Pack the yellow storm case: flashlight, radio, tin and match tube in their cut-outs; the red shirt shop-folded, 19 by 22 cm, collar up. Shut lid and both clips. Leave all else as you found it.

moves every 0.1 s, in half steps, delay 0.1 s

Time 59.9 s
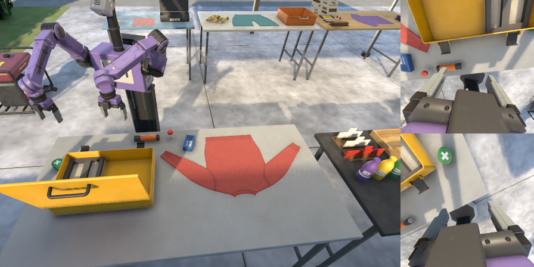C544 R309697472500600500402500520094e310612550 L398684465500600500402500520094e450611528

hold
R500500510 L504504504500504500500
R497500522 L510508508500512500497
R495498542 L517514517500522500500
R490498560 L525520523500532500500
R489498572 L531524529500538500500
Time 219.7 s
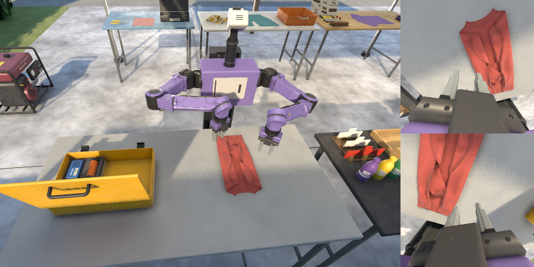C544 R530708453500600501425500434038e450663476 L587703429500600500412500548038e645670486

R501512422498460498500e525532485 L525522469500540502500
R509520422500460496503e533538481 L513530468500540502503
R521530423502460494500 L497538466500540504500
R527538423502460494500 L487544464500540506500e464546487
R535542425500460492500 L481546463500540506500
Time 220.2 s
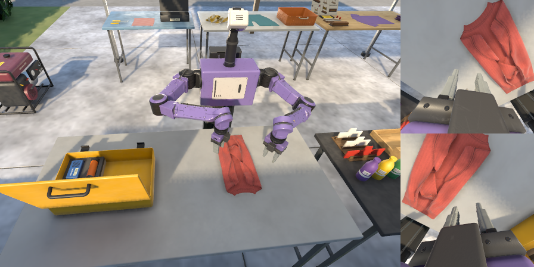C544 R530711436501600502447502415041e456669472 L591709422498600501430498571041e643676485

R537544427500460492500e559546482 L479548463502540508503
R537544429500460492500e567546482 L479548463502540508500
R535544427502460492504e573542485 L479548465502540508500
R535544427502460492500e579534487 L479548465500540506500
R537542427502460492500e584526491 L479548465500540506503
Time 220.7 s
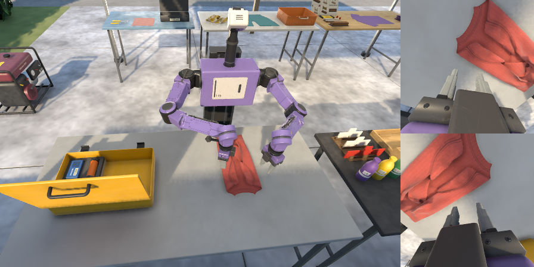C544 R537720420505600505474506404045e469678468 L587719414493600504454494589044e633684482

R537542427500460492500e594516491 L479546465500540508500
R537542429500462492500e604508496 L479546465500538508500
R530536437500466494500 L483538469500534506500
R526530451500474496503 L485532475500526504500
R515516471498484498500 L491518486500516502500
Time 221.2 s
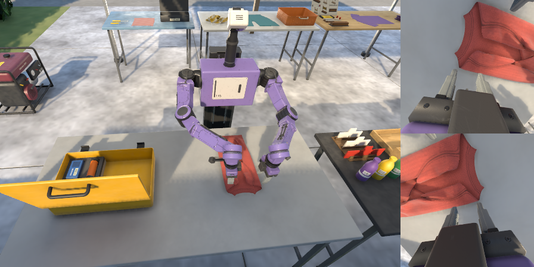C544 R544728406509599509501509400045e489681467 L583728408490599507479491597047e622687479

R508506486 L496508494498508502500
hold
hold
hold
L500500500
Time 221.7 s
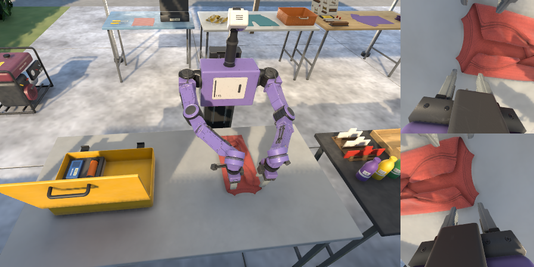C544 R546731401509599510510509401048e497679467 L582731405489599507489491599047e618686479

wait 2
R500510500 L500510500
R500522500 L500520500
R500538498 L500536500
R498548498 L500546498
R498554498 L502554498
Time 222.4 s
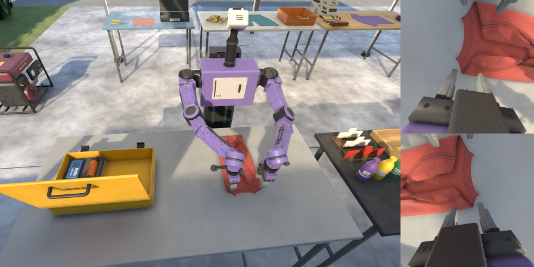C544 R546734401509599510510509401048e498680468 L582734405489599507489492599047e618687479

R498554498 L502554498
R498546498 L500548500
R498538498 L500538500
L500524500
R500510500
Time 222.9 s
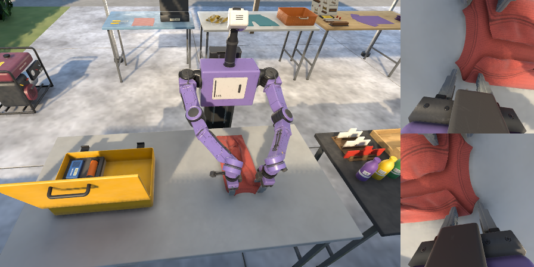C544 R546744401509599510510509401048e500683469 L582744405489599507489491599047e617690480

hold
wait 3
R500500500
R500504500 L500502502
R500506500 L500504502
R500510502 L500506502
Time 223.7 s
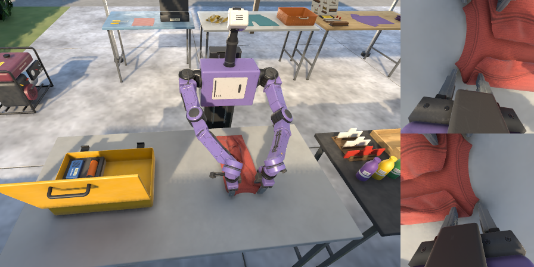C544 R546746401509599510510509401048e501684469 L582746405489599507489492599047e617691480

R500510502 L498508500
R500510502 L498508500
R500510500 L498508500
R502510500 L500508500
R502510502500500500492 L500510500500500500494
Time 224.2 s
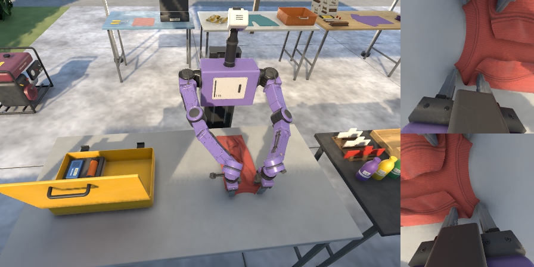C544 R546747401509599509510509401048e501684469 L582747405489599507489492599047e617691480

R500508504 L500508502
R500508506502498500495 L498508504502500500490
R500508506 L498508506
R500508506502500498495 L500508506500500500495
R500508506 L500508506
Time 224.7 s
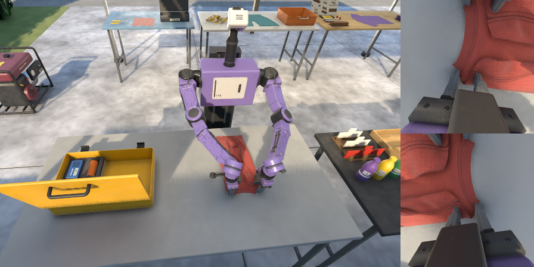C544 R546747401509599509511508401036e500685469 L582747406489599507489491599036e617691480

R498508506500500498494 L500508506500500500495
R500508506500500500500 L500508506
R500510506500500500495 L500508506502500500494
R500510506 L500508506
R500510506502500500494 L500508506500500500495
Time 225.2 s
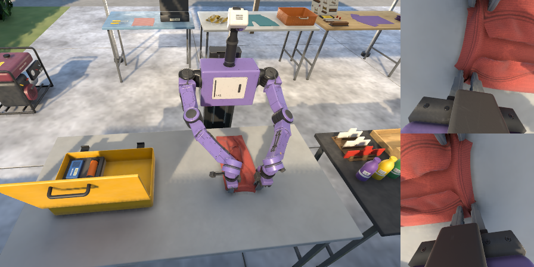C544 R546747403509599509511508401020e497686468 L582747407489599507489492599020e619692481

R500508506 L500508506
R498510506500500500495 L500510506500500502495
R498508506 L500510506
R498510506500500500495 L500510506502500500496
R498510506 L500508506
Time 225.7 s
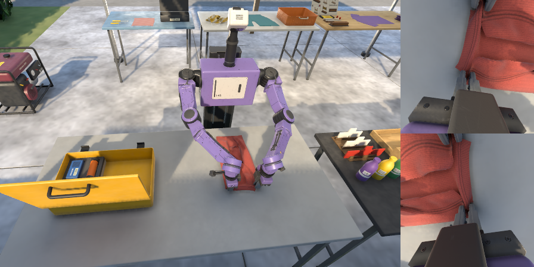C544 R546747404509599509511508401011e494687468 L581747408489599507489492599010e621693481

R498510506 L502508506
R498510506 L502508506
R498510506 L502508506
hold
R498508502
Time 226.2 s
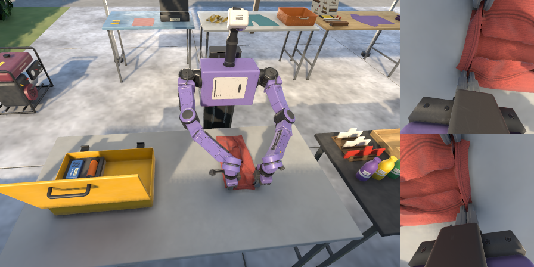C544 R546747405509599509511508401006e492687468 L581747409489599507489491599006e622694482

hold
R498510500
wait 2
R498500506 L500500506500498502500
R498490512500502500500 L500488512498498502500
R495476520496502500500 L499474518496500502500
R495464524494502500490 L499462524494500500490
